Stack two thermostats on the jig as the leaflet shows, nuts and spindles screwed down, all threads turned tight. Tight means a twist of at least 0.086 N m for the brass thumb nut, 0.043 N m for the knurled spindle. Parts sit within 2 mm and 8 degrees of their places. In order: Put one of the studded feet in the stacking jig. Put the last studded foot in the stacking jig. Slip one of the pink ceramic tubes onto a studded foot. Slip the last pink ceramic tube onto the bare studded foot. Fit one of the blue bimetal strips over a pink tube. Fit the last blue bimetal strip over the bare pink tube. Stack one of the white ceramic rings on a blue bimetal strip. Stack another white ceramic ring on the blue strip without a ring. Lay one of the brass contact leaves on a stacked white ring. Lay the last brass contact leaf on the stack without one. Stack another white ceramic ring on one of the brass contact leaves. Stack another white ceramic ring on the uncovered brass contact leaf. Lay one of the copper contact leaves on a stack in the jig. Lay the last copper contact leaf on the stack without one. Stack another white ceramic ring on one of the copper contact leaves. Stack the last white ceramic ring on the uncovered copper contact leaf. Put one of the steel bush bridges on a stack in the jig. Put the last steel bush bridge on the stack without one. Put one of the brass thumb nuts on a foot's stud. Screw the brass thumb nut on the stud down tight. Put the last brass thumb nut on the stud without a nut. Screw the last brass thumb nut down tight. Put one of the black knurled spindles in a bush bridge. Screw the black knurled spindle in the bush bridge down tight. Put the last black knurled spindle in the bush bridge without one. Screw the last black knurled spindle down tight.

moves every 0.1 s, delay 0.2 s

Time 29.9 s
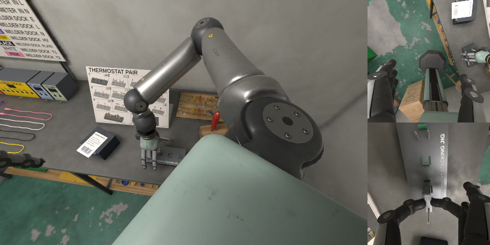C552 R466657329500600501487501401007t500486629i523577645m500510631r477578645e517548367 L415569264501600499561500579126t500576645i523426647m500426647r477426647e402486190 E448552

R500504499
R501505499
R501505499
R501504499
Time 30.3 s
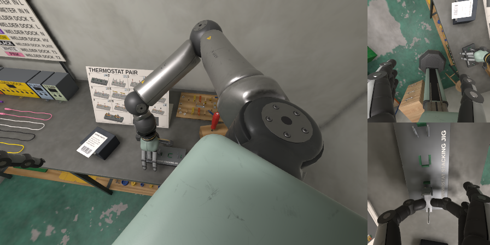C552 R466660329500600501487501401007t500486629i523577645m500510631r477578645e516549366 L415569264501600499561500579126t500576645i523426647m500426647r477426647e402486190 E448552

R500504499
R500504499
R500503499
R500502499
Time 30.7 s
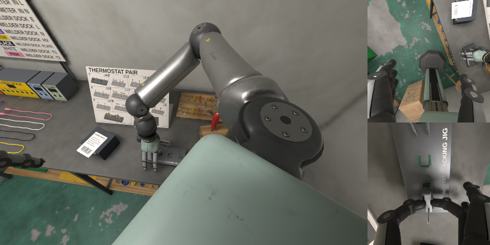C552 R466662329500600501487501401007t500486629i523577645m500510631r477578645e516551366 L415569264501600499561500579126t500576645i523426647m500426647r477426647e402486190 E448552

R501501499
R501501499
R501501499
R500501499
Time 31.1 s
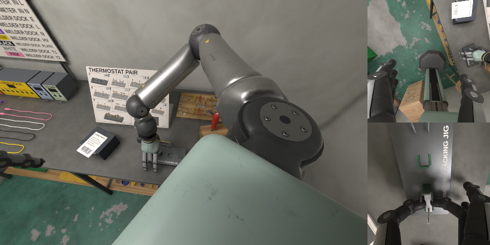C552 R466663329500600501487501401007t500486629i523577645m500510631r477578645e516552366 L415569264501600499561500579126t500576645i523426647m500426647r477426647e402486190 E448552

R500501499
R500501499
R500501499
R500501499
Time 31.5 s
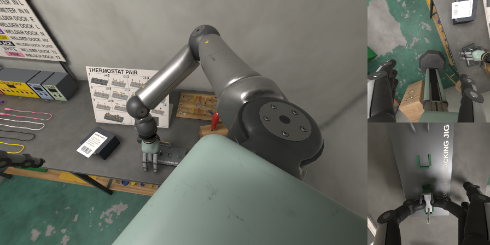C552 R466664329500600501487501401007t500486629i523577645m500510631r477578645e515552366 L415569264501600499561500579126t500576645i523426647m500426647r477426647e402486190 E448552

R500501499
R500499499
hold
hold
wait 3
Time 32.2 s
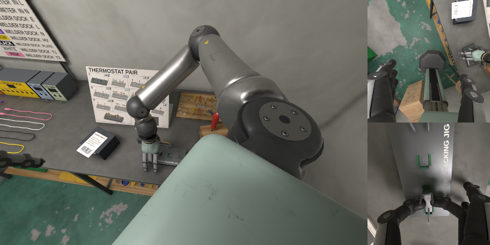C552 R466664329500600501487501401007t500486629i523577645m500510631r477578645e515552366 L415569264501600499561500579126t500576645i523426647m500426647r477426647e402486190 E448552

Rt500506496
Rt500503498m500496498
Rt500499500m500499500
Rm500501500
Rt500499500
Rt500498500m500502500
Rt500498500i500502499m500503500r500502499
Rt500495500i500505498m500507500r500505498
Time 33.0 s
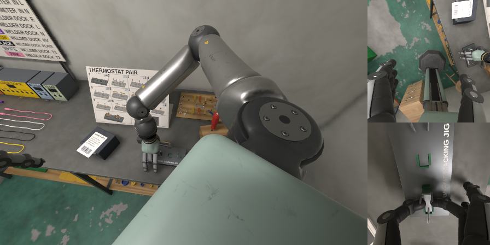C552 R466664329499600501487501401008t500485629i523577645m500511631r477578645e515552366 L415569264501600499561500579126t500576645i523426647m500426647r477426647e402486190 E448552

Ri500513493r500512494
Ri500514492r500514492
Ri500513491r500513491
Ri500512492r500511492
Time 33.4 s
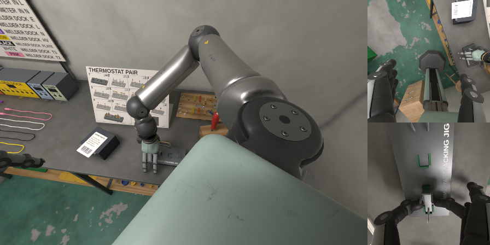C552 R466664329500600501487501401018t500481629i523586641m500517631r477586641e515552366 L415569264501600499561500579126t500576645i523426647m500426647r477426647e402486190 E448552

Ri500509494r500508494
Ri500506495
Rr500504497
R501498499i500502498
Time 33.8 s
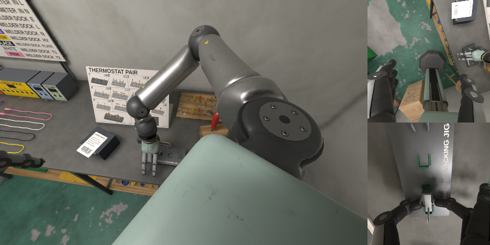C552 R466664329500600501487501401020t500480629i523600631m500518631r477599632e515552366 L415569264501600499561500579126t500576645i523426647m500426647r477426647e402486190 E448552

R501495499
R500487499
R500477499
R507476509501501500500
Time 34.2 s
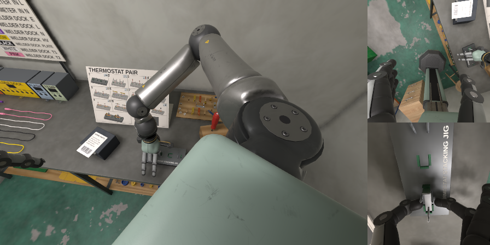C552 R466663329500600501487501401021t500480629i523602629m500518631r477602629e516552366 L415569264501600499561500579126t500576645i523426647m500426647r477426647e402486190 E448552

R517482524
R526489538499501500500
R532495547499502500500e554496501
R534499551499502500500e550499497
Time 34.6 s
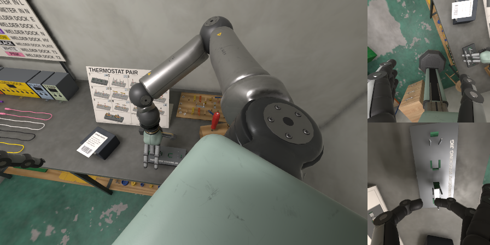C552 R470654337499600501487501401021t500480629i523602629m500518631r477602629e524547368 L415569264501600499561500579126t500576645i523426647m500426647r477426647e402486190 E448552

R533499550500502500500e548500495
R534499551500502500500
R534498550500502499500
R534499551500502499500
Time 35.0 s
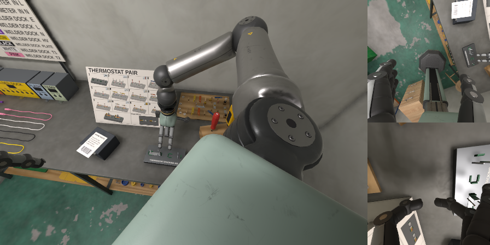C552 R484654358499600499484499401021t500480629i523602629m500518631r477602629e547547366 L415569264501600499561500579126t500576645i523426647m500426647r477426647e401486190 E448552

R534498550500502500500
R535499550500502500500
R534498551500502500500
R532498548500502500500
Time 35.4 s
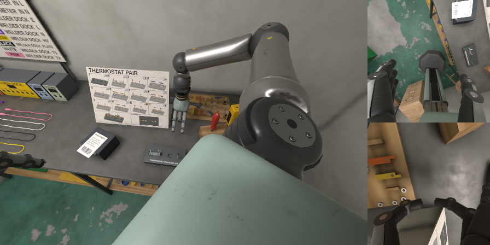C552 R499654381499600498481498402021t500480629i523602629m500518631r477602629e561549363 L415570264501600499561500579126t500576645i523426647m500426647r477426647e401486190 E448552

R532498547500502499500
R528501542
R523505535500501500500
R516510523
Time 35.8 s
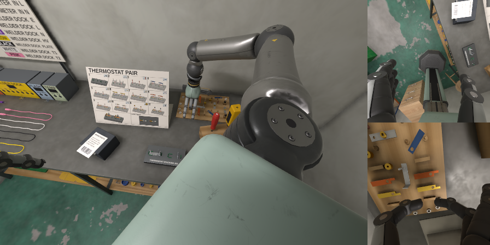C552 R513654402499600497478497403021t500480629i523602629m500518631r477602629e565551361 L415569264501600499561500579126t500576645i523426647m500426647r477426647e401486190 E448552

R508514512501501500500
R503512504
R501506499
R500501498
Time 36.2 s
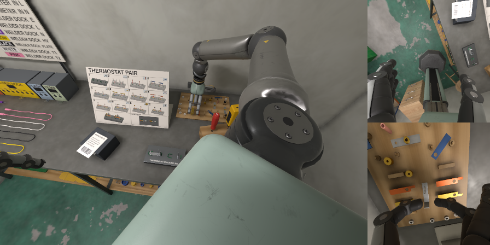C552 R519659412499600496477496403021t500480629i523602629m500518631r477602629e561552363 L415570264501600499561500579126t500576645i523426647m500426647r477426647e401486189 E448552

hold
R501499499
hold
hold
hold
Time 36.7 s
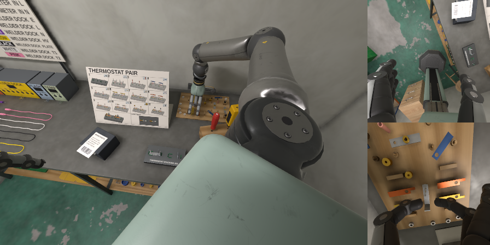C552 R519661412499600497477497403021t500480629i523602629m500518631r477602629e560552363 L415569264501600499561500579126t500576645i523426647m500426647r477426647e401486190 E448552

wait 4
R500496499
R499495500
R495497502500499500500
R492501503
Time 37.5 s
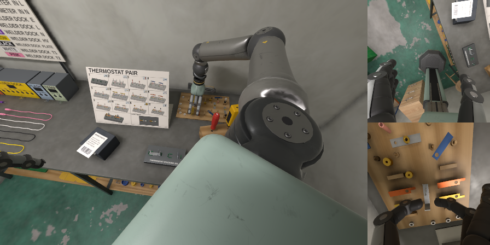C552 R519660412499600497477497403021t500480629i523602629m500518631r477602629e560552363 L415570264501600499561500579126t500576645i523426647m500426647r477426647e401486189 E448552

R494502502
R499501500
hold
hold
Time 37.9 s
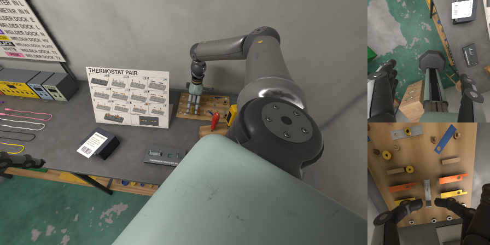C552 R517661413499600497478497403021t500480629i523602629m500518631r477602629e557553364 L415570264501600499561500579126t500576645i523426647m500426647r477426647e401486189 E448552

hold
hold
hold
hold
hold
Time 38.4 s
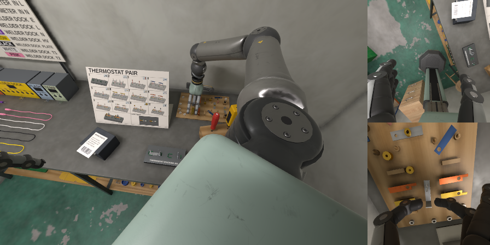C552 R517661413499600497478497403021t500480629i523602629m500518631r477602629e557553364 L415569264501600499561500579126t500576645i523426647m500426647r477426647e401486190 E448552

hold
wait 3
R499501499500500499500
R498502499
R498502499
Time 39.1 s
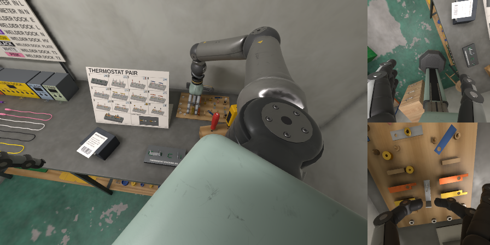C552 R517661413499600497478497403021t500480629i523602629m500518631r477602629e557553364 L415570264501600499561500579126t500576645i523426647m500426647r477426647e401486189 E448552

R499501500
R500502499
R500504499
R500505499
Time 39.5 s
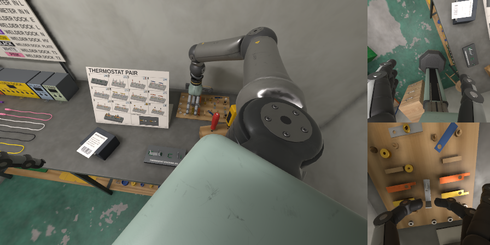C552 R516662414500600497478497403021t500480629i523602629m500518631r477602629e555553364 L415570264501600499561500579126t500576645i523426647m500426647r477426647e401486189 E448552

R500505498
R500504498
hold
R500500499
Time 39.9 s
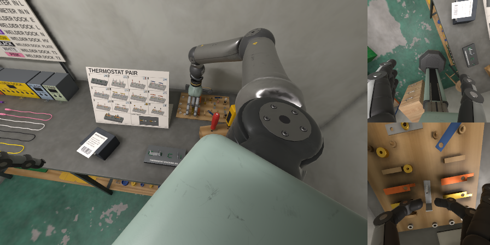C552 R516665414500600497477497403021t500480629i523602629m500518631r477602629e554554365 L415570264501600499561500579126t500576645i523426647m500426647r477426647e401486189 E448552

hold
hold
hold
hold
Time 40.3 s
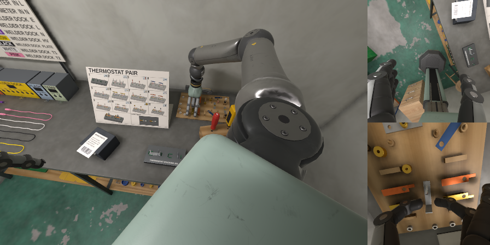C552 R516666414500600497478497403021t500480629i523602629m500518631r477602629e554554365 L415570264501600499561500579126t500576645i523426647m500426647r477426647e401486189 E448552

hold
R501498498
hold
R500498498
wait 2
Rt500502500m500498500
Rt500505500m500495500
Rt500505500m500495500
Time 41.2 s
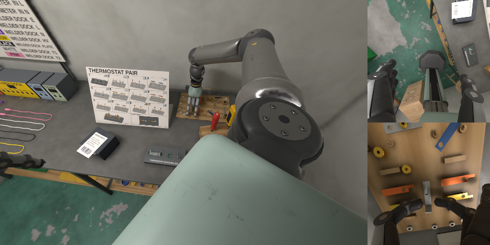C552 R516665413500600497478497403021t500480629i523602629m500518631r477602629e554554365 L415570264501600499561500579126t500576645i523426647m500426647r477426647e401486189 E448552

Rt500504500m500495500
Rt500503500m500495500
Rt500503500m500495500
Rt500504500m500495500
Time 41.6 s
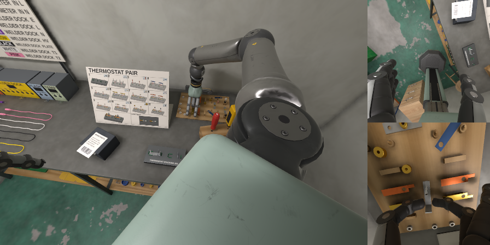C552 R516665413500600497478497403011t500484629i523602629m500513631r477602629e554554365 L415570264501600499561500579126t500576645i523426647m500426647r477426647e401486189 E448552

Rt500504500m500495500
Rt500504500m500495500
Rt500505500
Rt500505500
